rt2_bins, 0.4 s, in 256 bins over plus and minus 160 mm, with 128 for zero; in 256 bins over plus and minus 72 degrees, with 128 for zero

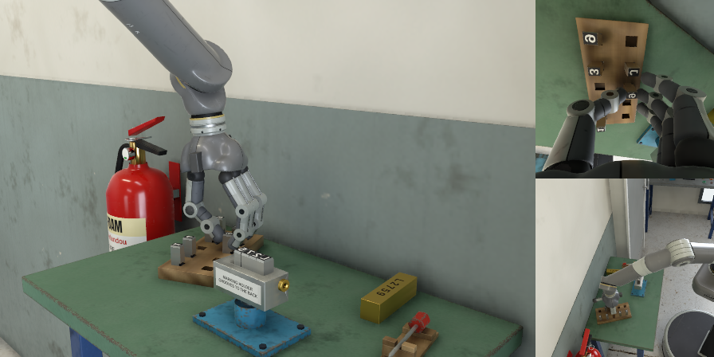R 511 452 56, 9 -8 -99, 73 -67 12, 14, tips 0 -8 173, 30 34 178, 0 29 178, -30 34 178. Camera 244 -449 377, 35 91 -23, 93 -37 0

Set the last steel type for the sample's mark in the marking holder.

0 126 120 162 127 128 134 255 128 128 128 128 128 128 128 128 128 128 128 128
